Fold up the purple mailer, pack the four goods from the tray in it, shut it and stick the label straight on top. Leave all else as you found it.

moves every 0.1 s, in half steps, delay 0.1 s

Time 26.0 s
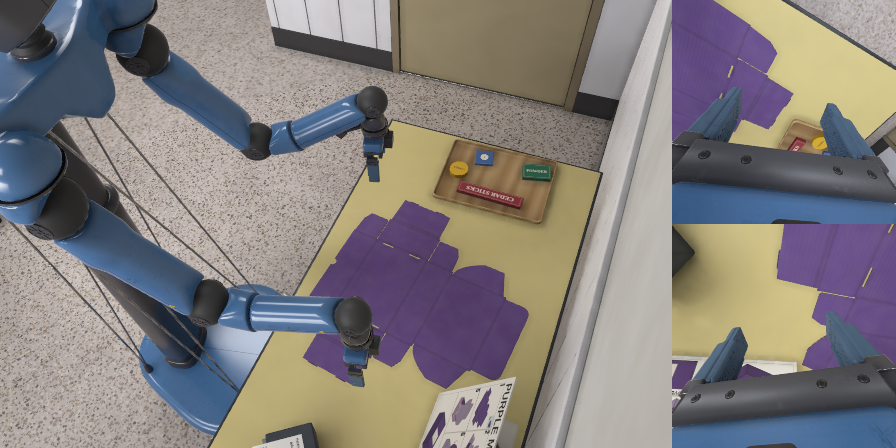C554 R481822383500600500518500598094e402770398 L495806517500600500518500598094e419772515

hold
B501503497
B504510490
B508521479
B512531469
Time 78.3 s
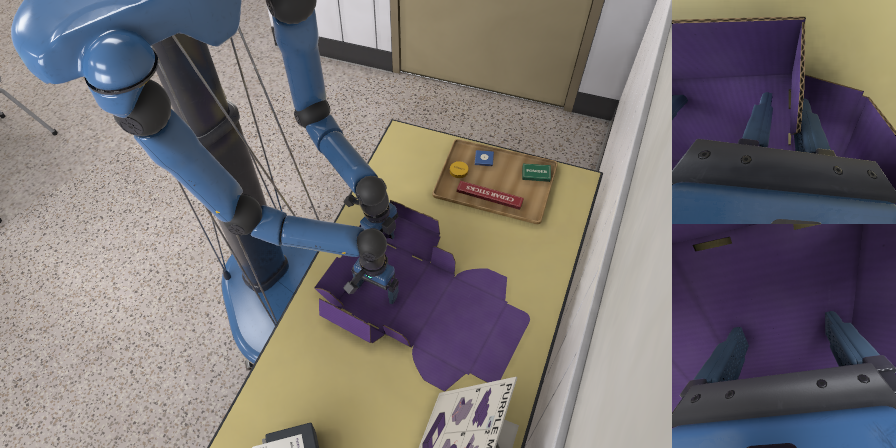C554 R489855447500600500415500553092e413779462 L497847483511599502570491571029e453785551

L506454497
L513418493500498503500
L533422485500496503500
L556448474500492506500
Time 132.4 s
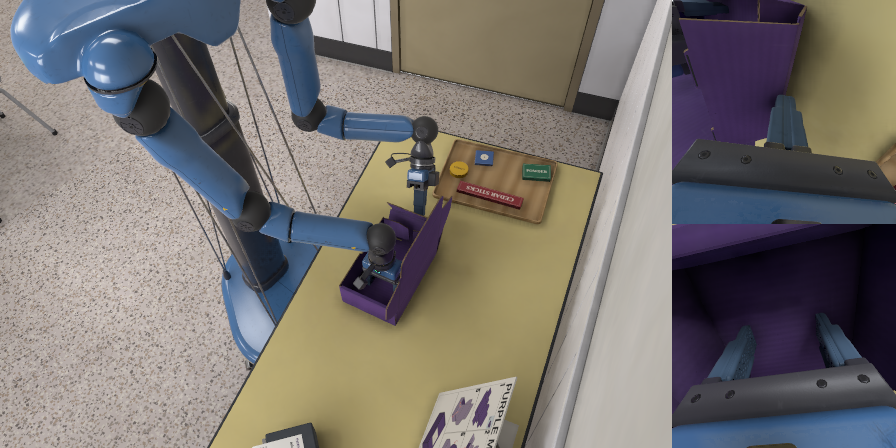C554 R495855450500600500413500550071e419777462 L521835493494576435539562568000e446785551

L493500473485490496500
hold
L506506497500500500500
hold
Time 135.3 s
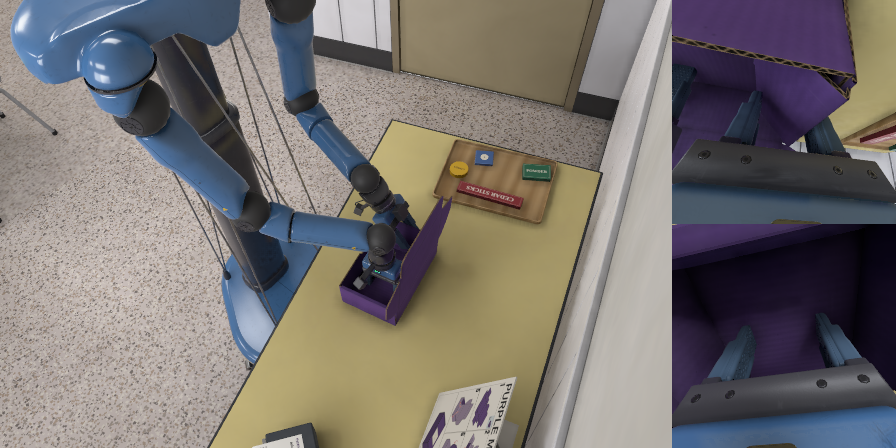C554 R495855450500600500413500550071e419777462 L515843479548583472550500587050e445784562

L510508507500500500490
L514514514500500500490
L515518516504500499471
L515520516509500497500
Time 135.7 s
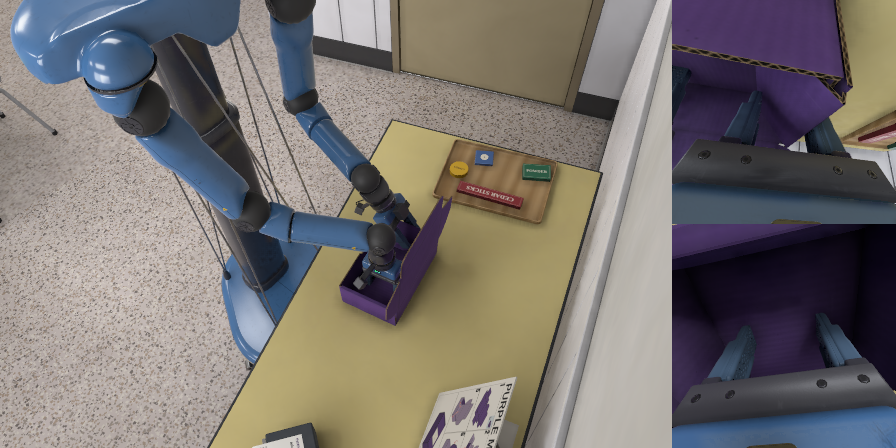C554 R495855450500600500413500550071e419777462 L516844482549583472550500587044e444783563

L514522512511500495500
L513524513516498493500
L510522510516498493500
L508518506513500496500
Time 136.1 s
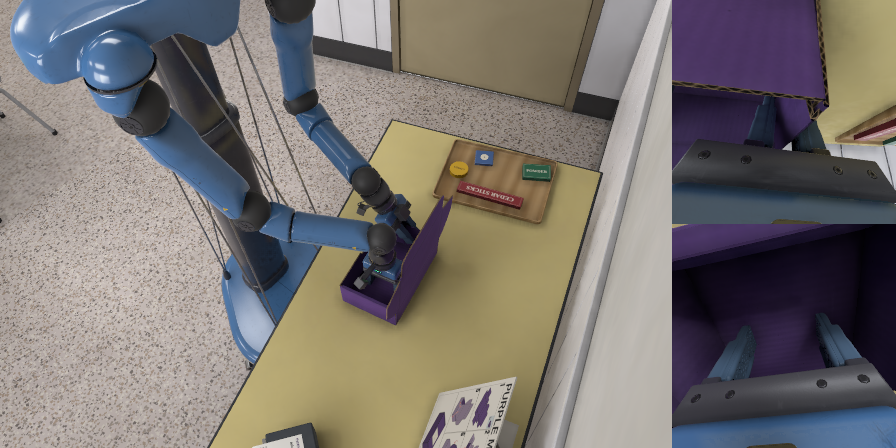C554 R495855450500600500413500550072e419777462 L518847484552582478550491586022e446784562

L507514504509500497500
hold
L507510504503500500497
L506510503
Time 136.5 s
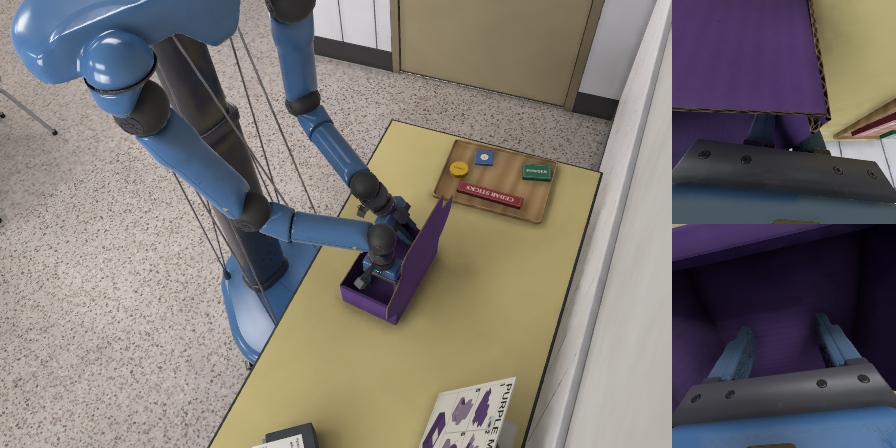C554 R495855450500600500413500550072e419777462 L518848484554582481550487586023e446784562

hold
L506508503504498501500
hold
hold
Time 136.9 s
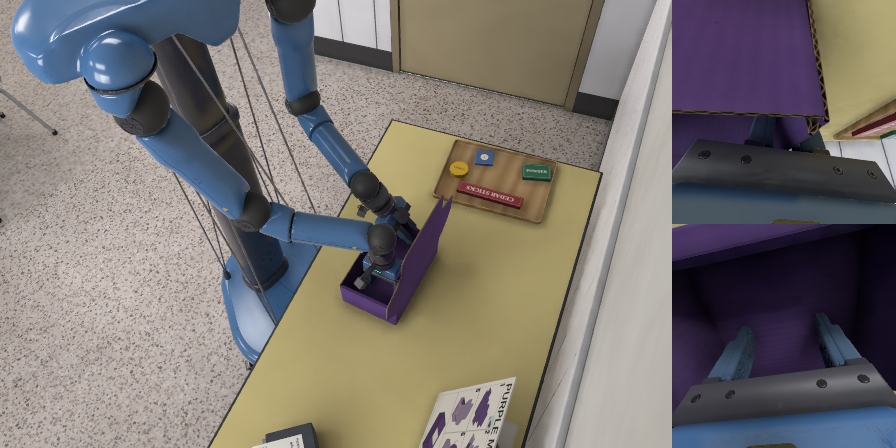C554 R495855450500600500413500550072e419777462 L518848484554582481550487586022e446784561

L506508503503500500490
L506508503503500500490
L504508501503498500490
L504508501504498499491
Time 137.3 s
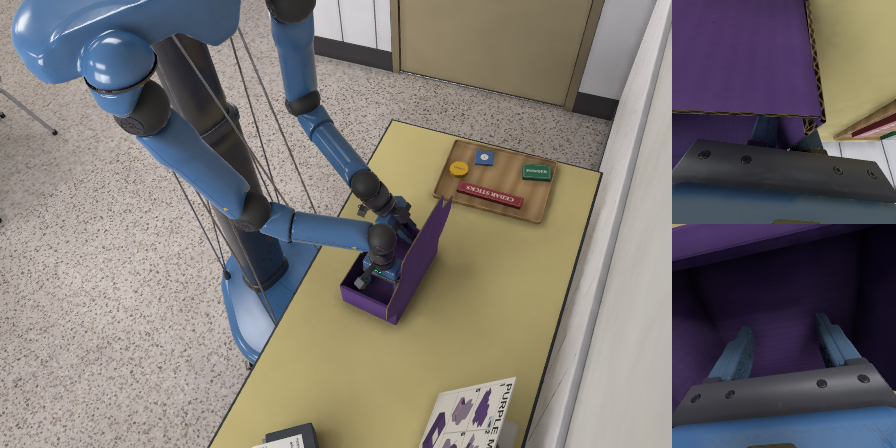C554 R495855450500600500413500550072e419777462 L518848484553582480550488586017e446784562

L503506500504498499491
L503506500506498497492
L503506500506498497492
hold
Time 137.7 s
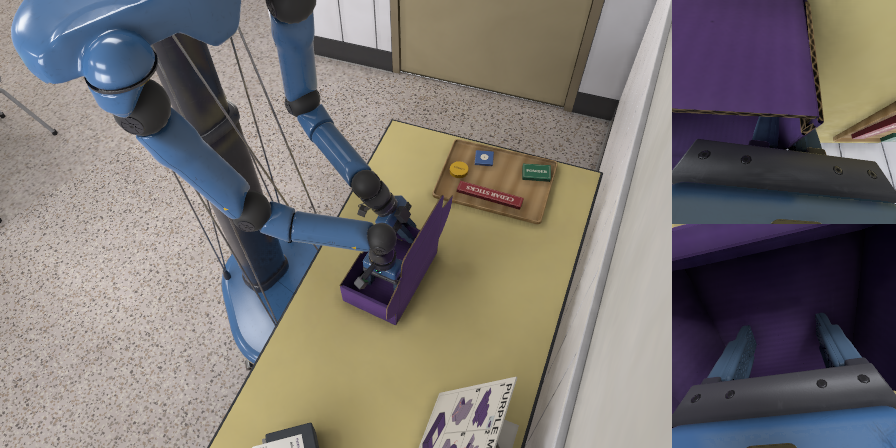C554 R495855450500600500413500550072e419777462 L518848484553582480550489586016e446784562

hold
hold
hold
hold
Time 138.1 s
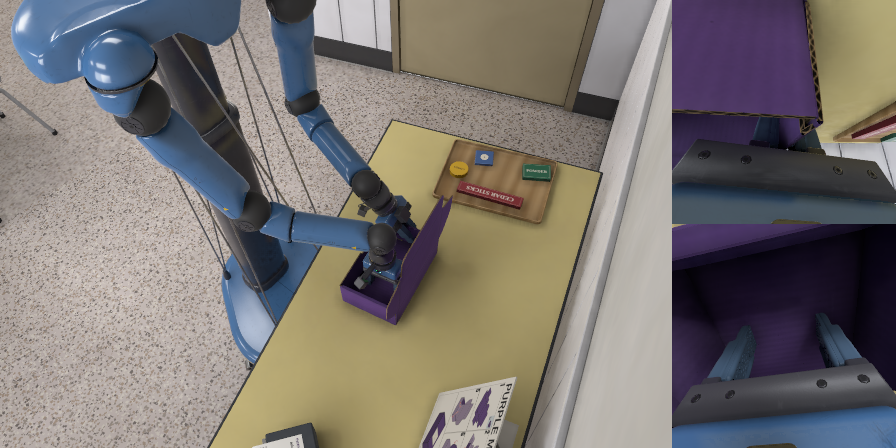C554 R495855450500600500413500550072e419777462 L518848484553582480550489586016e446784562

L504512501506498497507
L506516503
L506524503
L506530503
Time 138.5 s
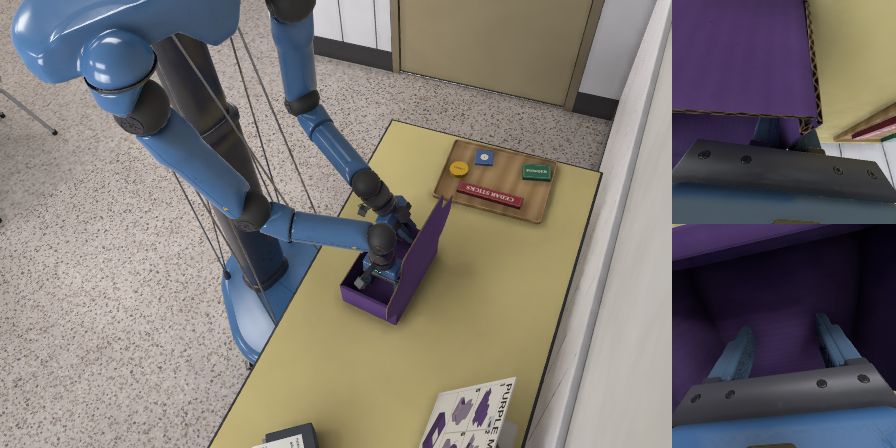C554 R495855450500600500413500550072e420777462 L518849484553582480550489586018e446784562

L504532501506500500507
L504536501
L506538500
L507540502501500496507
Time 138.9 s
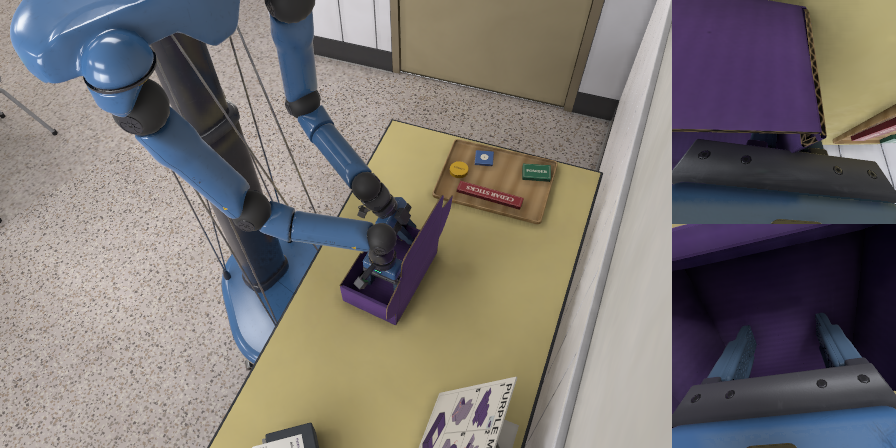C554 R495855450500600500413500550072e420777462 L518850485552583482549487586019e447784560

L507538502
L507538502
L508538500500500494500
L508536500
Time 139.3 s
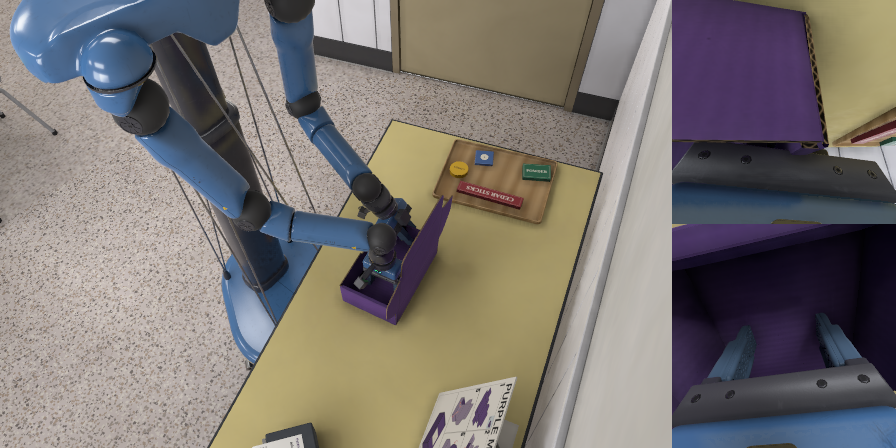C554 R495855450500600500413500550072e420777462 L518851485551584483550487586019e447784560

hold
hold
L508536500500500492510
L508536500500500492504
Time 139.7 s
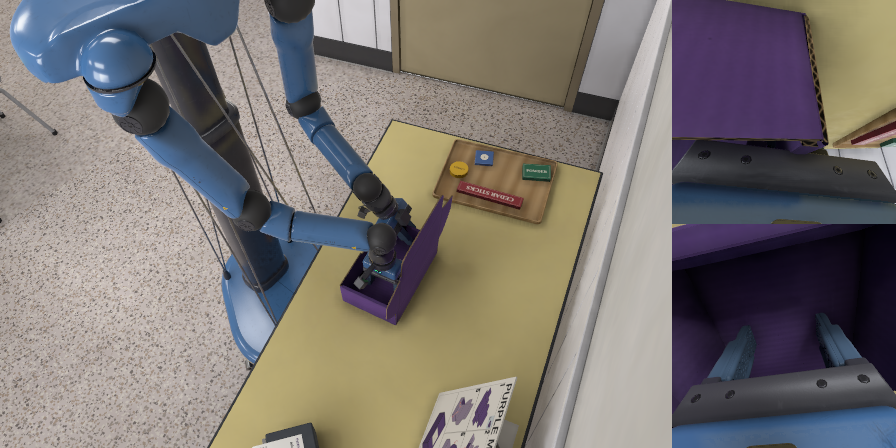C554 R495855450500600500413500550072e420777462 L518851485551584483550487586019e447784560

hold
hold
hold
hold
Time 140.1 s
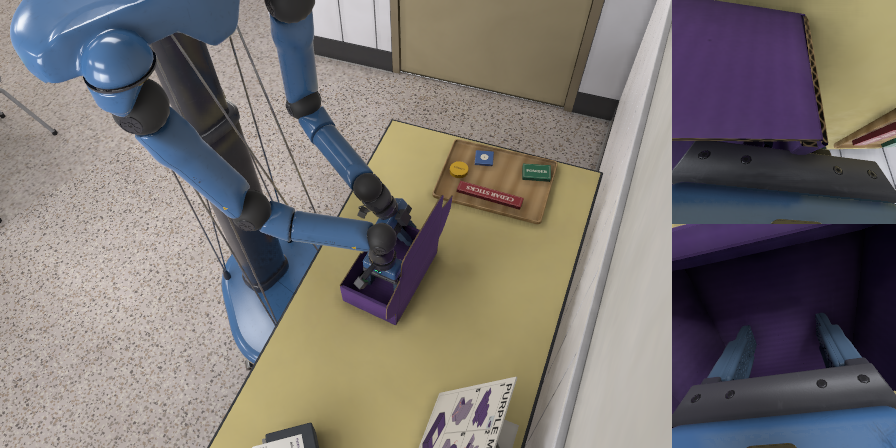C554 R495855450500600500413500550072e420777462 L517851485550585483551487585023e447784560

hold
hold
L511522500
L511510500
L510496499
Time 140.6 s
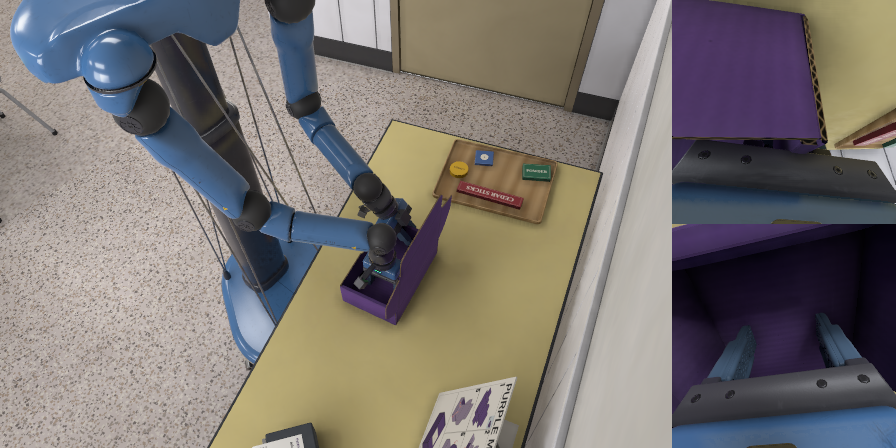C554 R495855450500600500413500550072e419777462 L517851485550585483551487585023e447784560

L509484497497498491500
L507486496
hold
hold
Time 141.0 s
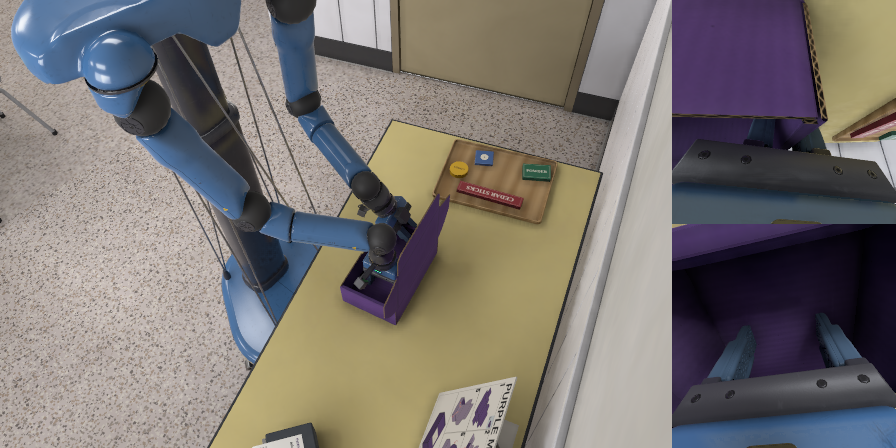C554 R495855450500600500413500550072e419777462 L518848485553583482550486586023e446784561

hold
R496478499 L501476496496500501540
R496426499500502500500 L501450496491498503500
R500392494501506496500 L503432497491498503500
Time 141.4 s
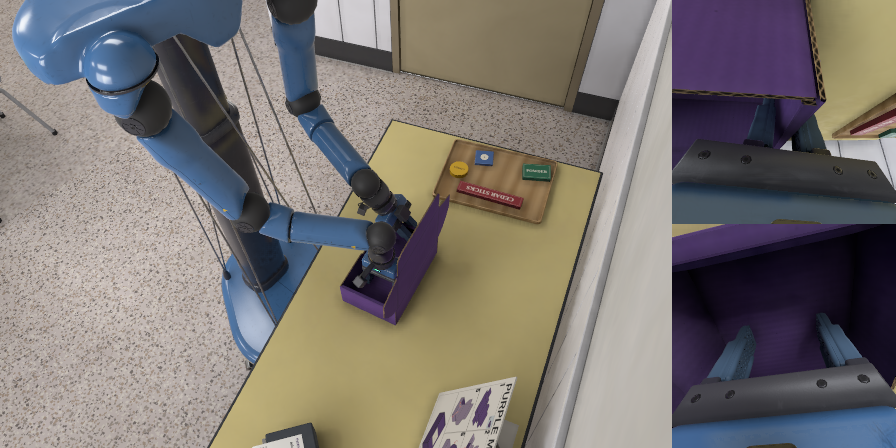C554 R495847450500600500413500550072e417778463 L519843484553582480549489586023e445784563

R489398491503512494500 L504430504494500506500
R478430480506526492500 L520442517498502507500
R471464467509540486500 L539460532501500510500
R468484458512546483500 L555474539503500514500
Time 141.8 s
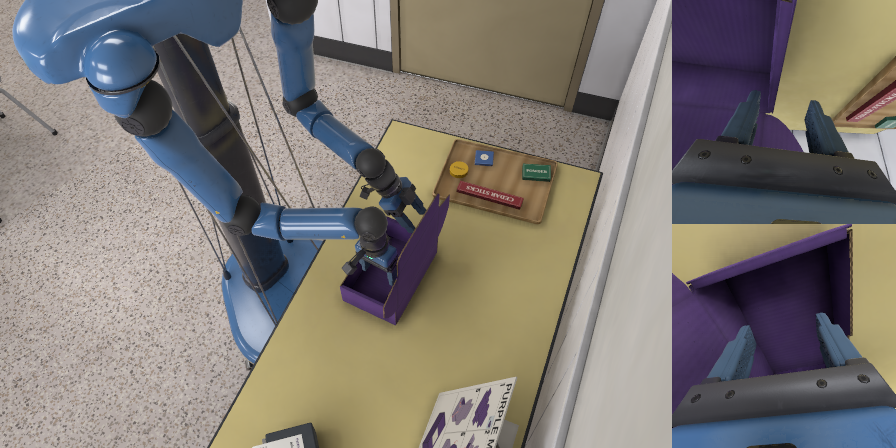C554 R491831446508600504425503566072e409781462 L523830488548585478550494587063e443784561

R467490454512550483500 L563488545505500517500
R467492454510550482500 L566500548505498517500
R465492456510550482500 L564508549505498517500
R465492456510550482500 L564516549505496520500
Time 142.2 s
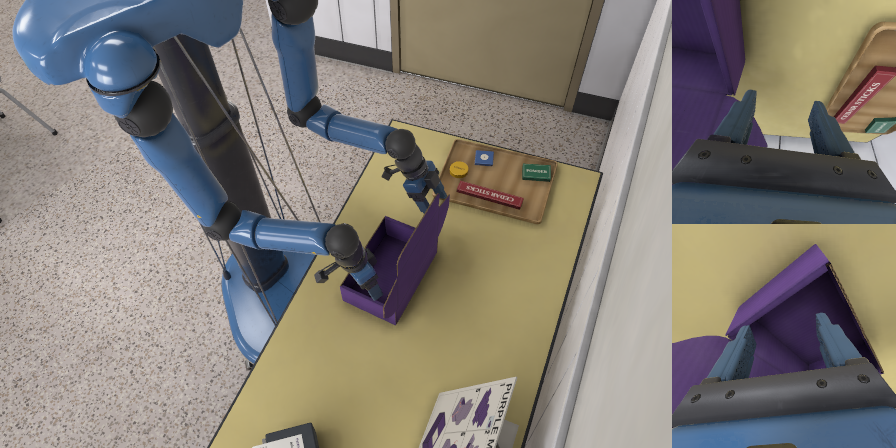C554 R484829435523597506455505589072e397784462 L537829498536591481550498587063e449785552

R465492456510550482500 L564522546505494520500
R465492456510550482500 L567522544505494520500
R465490453510548482500 L569520542508494520500
R467490451512548480500 L569516542510494519500
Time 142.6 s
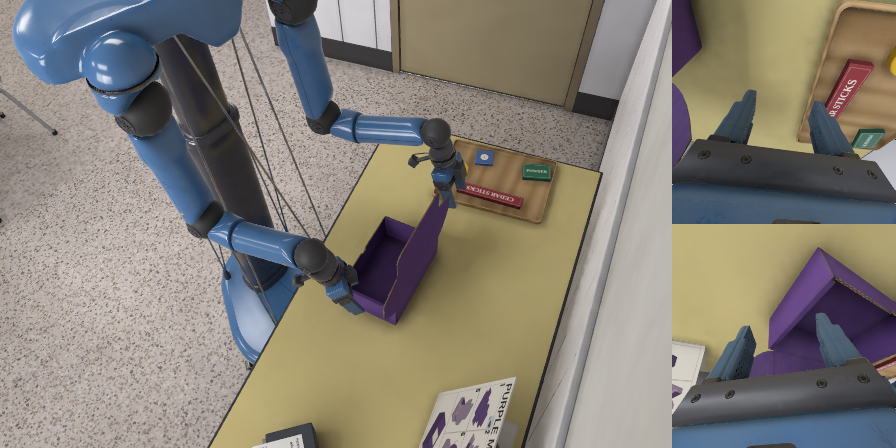C554 R476827425539592502493501600072e386785466 L552833508522597486546502589063e465784544

R467492451512550480500 L569512542511494520500
R464492451510550482500 L569508542511494520500
R463490453510550482500 L567508541512496519500
R463490453510550482500 L562516538512498516500
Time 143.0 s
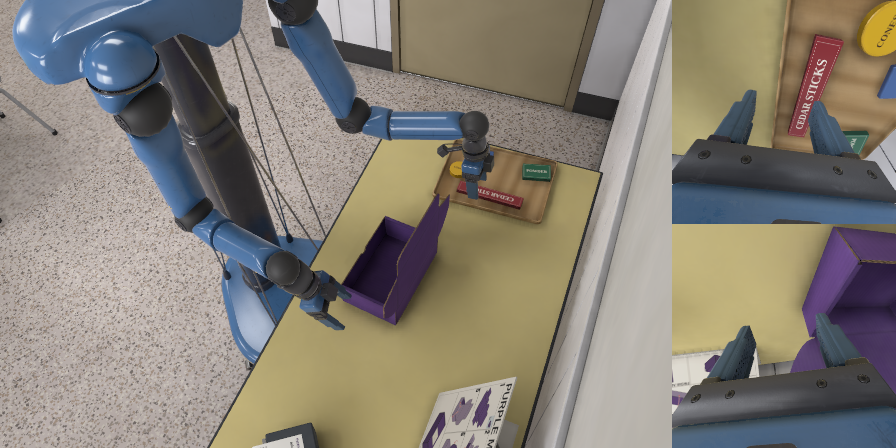C554 R468824414551586493530490595072e378785471 L567836517507600495543502590063e486779540

R467492454509546483500 L555524533510498513500
R481494471504528490500 L532518519506498509500
R492498491
R497500500500500500500 L500500500
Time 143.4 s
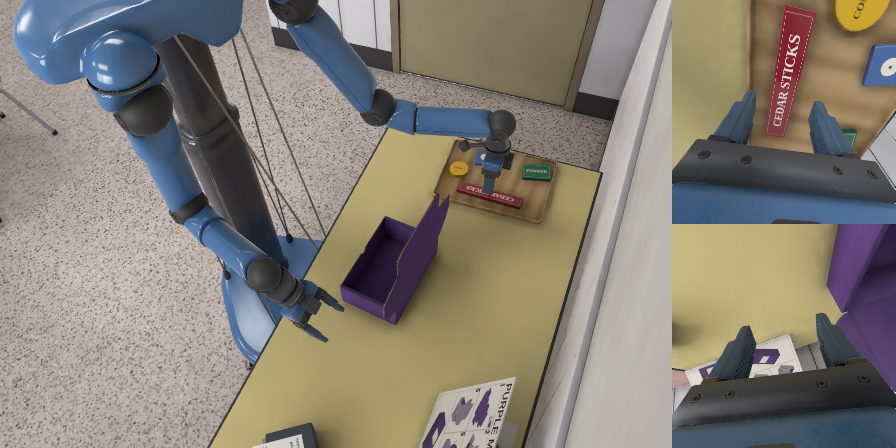C554 R463823408555582484549483585072e376785475 L575839522500600499542501591063e497773539

hold
L497504500501500499491
L497526500
L497550500
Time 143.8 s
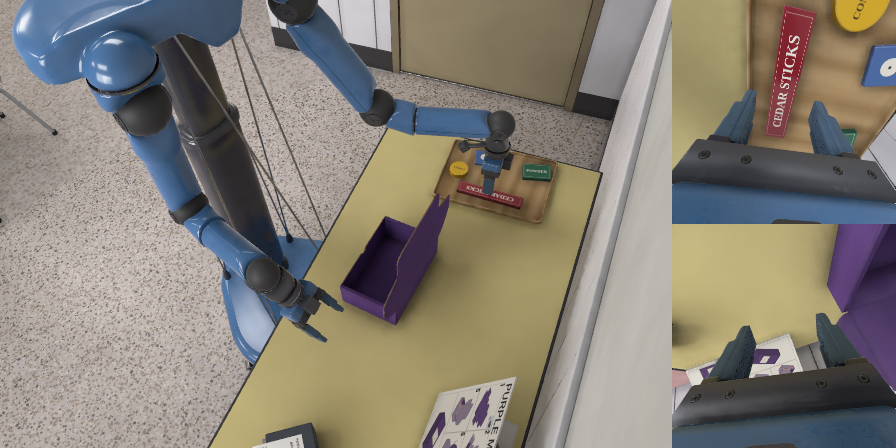C554 R463823408556582485549483585072e376785475 L575841522500600500542500591063e497774539

L500554500
L500546500
L500534500
R500500500 L500524500
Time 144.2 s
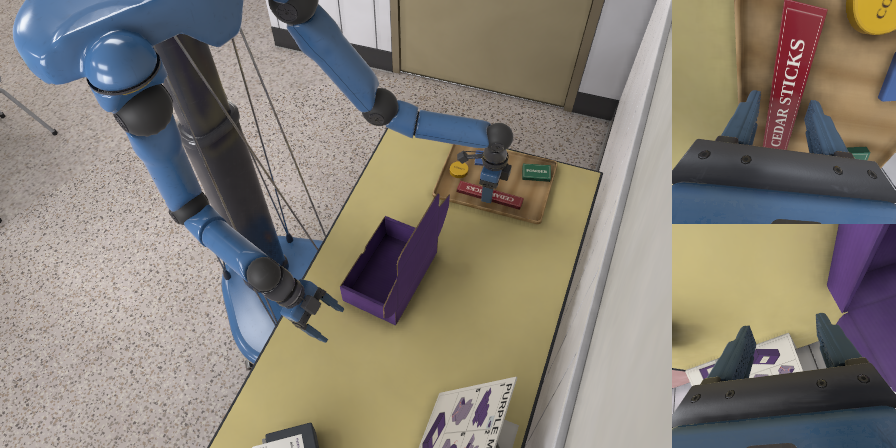C554 R463823408555582485549483586072e376785475 L575852522500600500542500591054e499772539

L500512500
hold
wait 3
L497500500
L494498503
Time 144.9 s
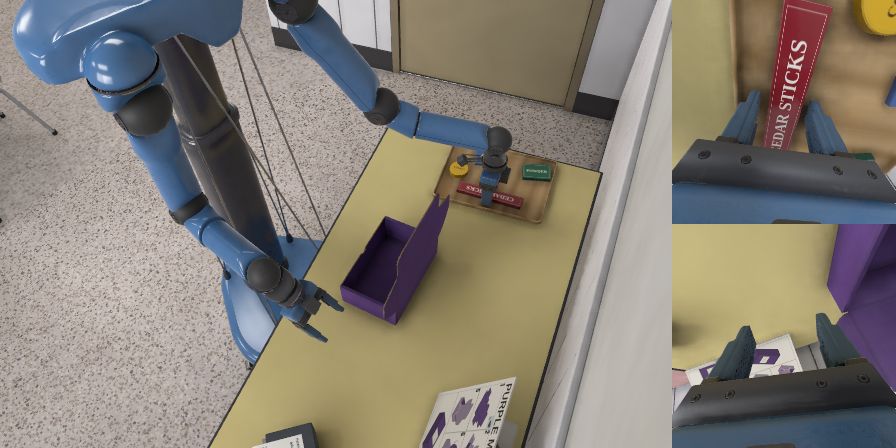C554 R463823408555582485549483586072e376785475 L575853522501600500542500591054e499772538

hold
L499498501
hold
hold
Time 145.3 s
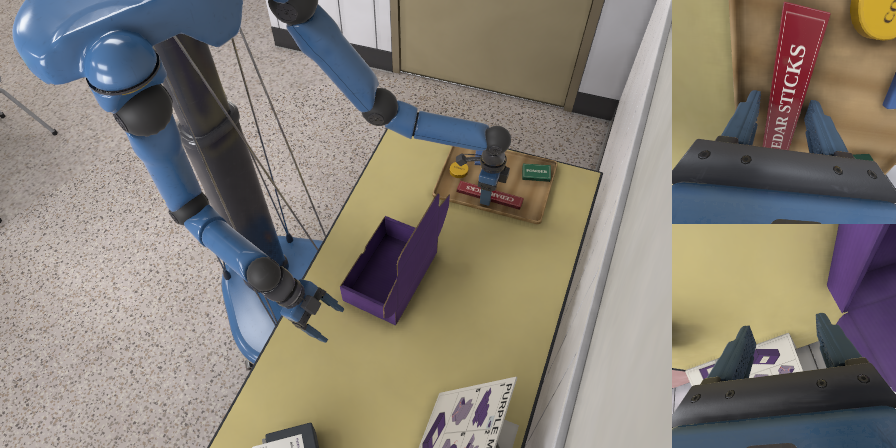C554 R463823408555582485549483586072e376785475 L574853522500600500542500591054e498773539

L500500500500500500497
hold
hold
L500498500500500500497
hold
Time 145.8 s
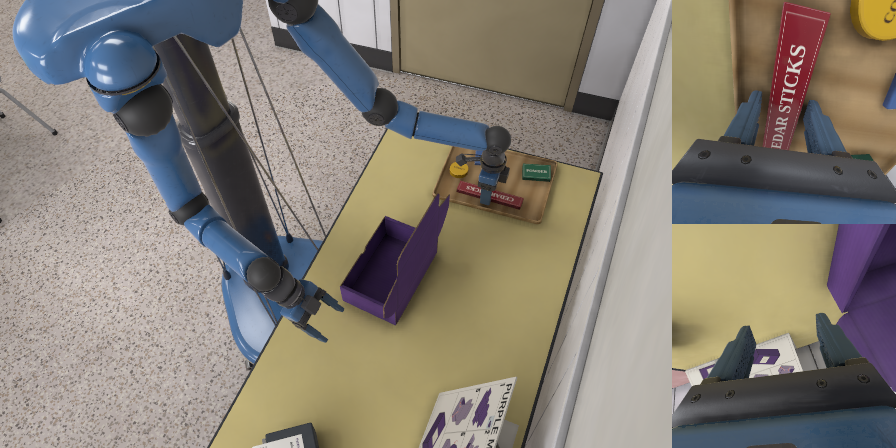C554 R463823408555582485549483586072e376785475 L574853522500600500542500591048e498773539

L500500500500500500497
hold
L500500500500500500497
hold
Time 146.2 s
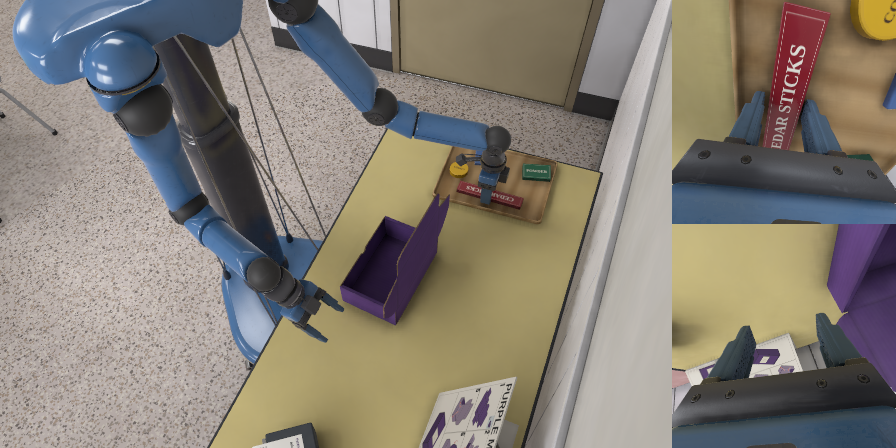C554 R463823408555582485549483586072e376785475 L574853522500600500542500591042e499773539

L500498500500500500497
hold
L500500500500500500497
hold
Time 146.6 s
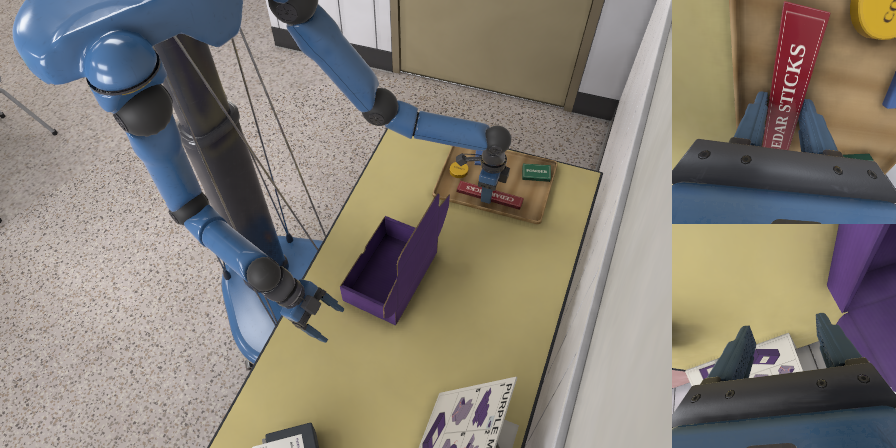C554 R463823408555582485549483586072e376785475 L574853522500600500542500591036e499773539

L500500500500500500497
hold
L500498500500500500497
hold
L500500500500500500497
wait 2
L493472501500502500500
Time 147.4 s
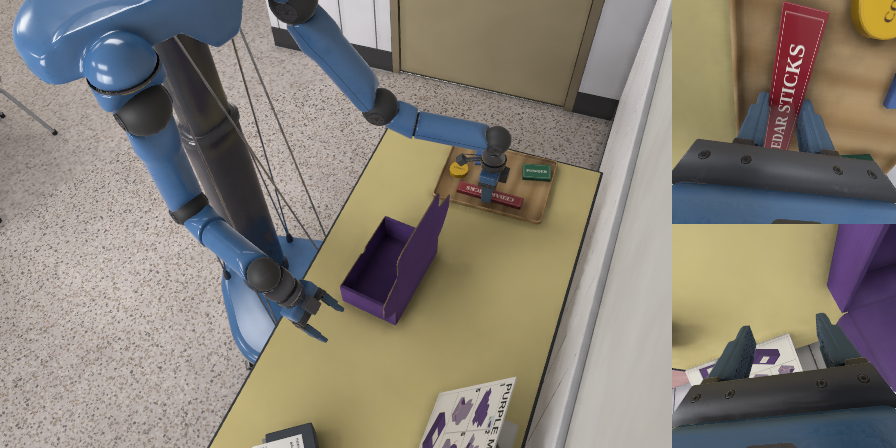C554 R463823408555582485549483586072e376785475 L574853522500600500542500591035e499773539

L482444504500506500500
L452442511499518501500
L419450514499530501500
L395460512499540501500
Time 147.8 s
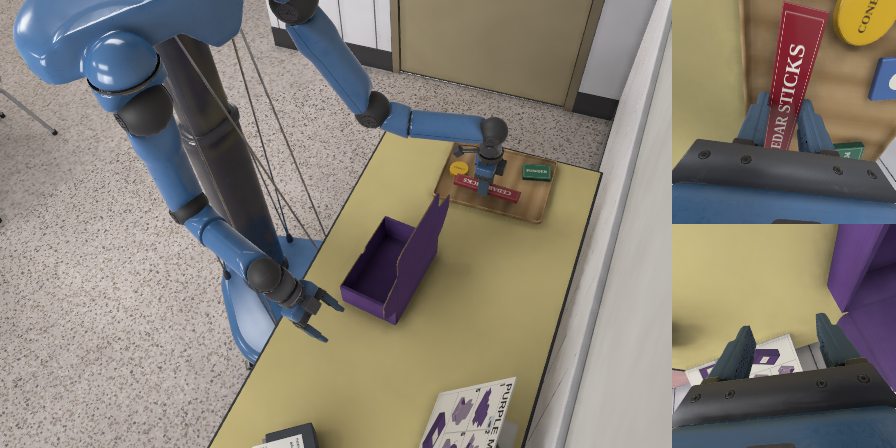C554 R463823408555582485549483586072e376785475 L567843524500600500550500586035e486779542

L384466507500548500500
L383470494503550497500
L386468483503550494500
L390466467503552492500
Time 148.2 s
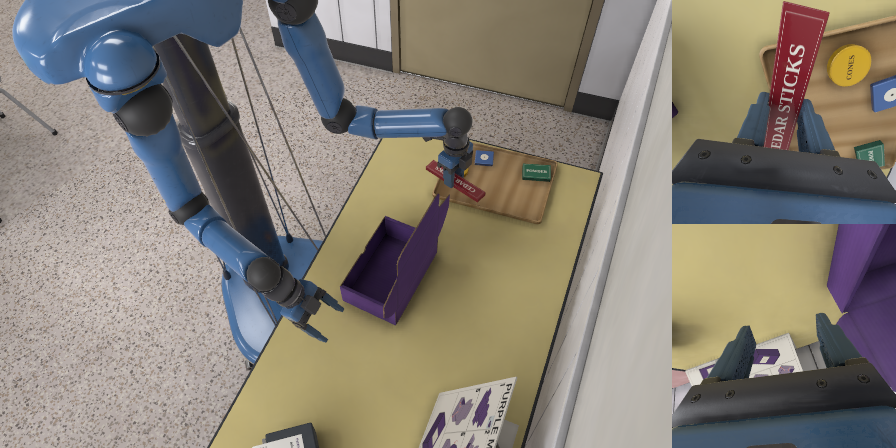C554 R463823408555582485549483586072e376785475 L542835524502600500577498563035e462785546

L396462453503554492500
L402462439503554492500
L409464426502552493500
L418470415501552496500
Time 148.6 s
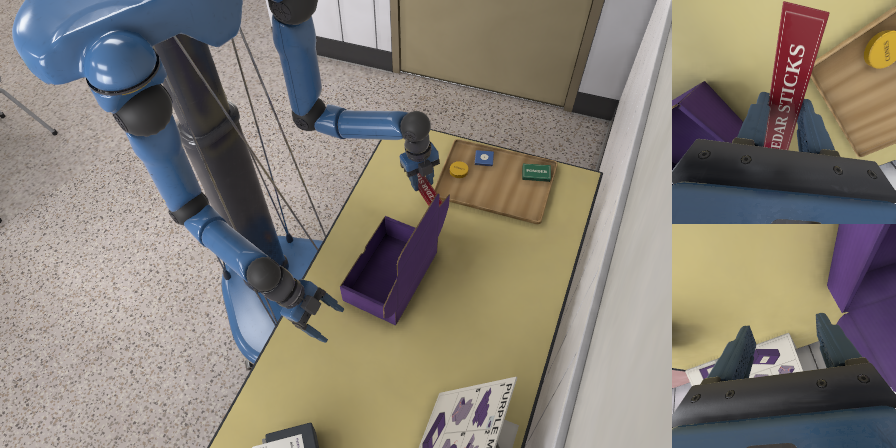C554 R463823408555582485549483586072e376785475 L520826512510600500596491528035e447785553

L425476405503552497500
L431484400504552501500
L437492394503552506500
L440506392503550509500
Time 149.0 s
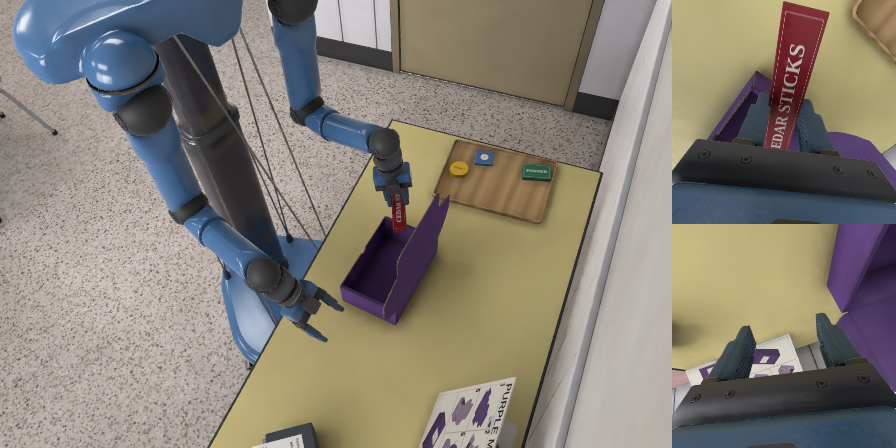C554 R463823408555582485549483586072e376785475 L504822491511599499599489489035e452785552

L445520392504546510500
L451540397504542513500
L459552412504538513500
L475536449501522507500
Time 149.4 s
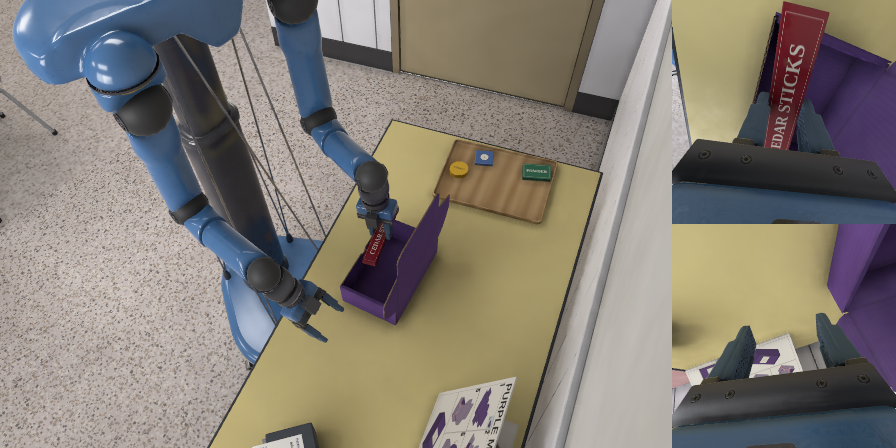C554 R463823408555582485549483585072e376785475 L493828469503600500590497457035e458784539

L490512481
L499502499499502501500
hold
hold
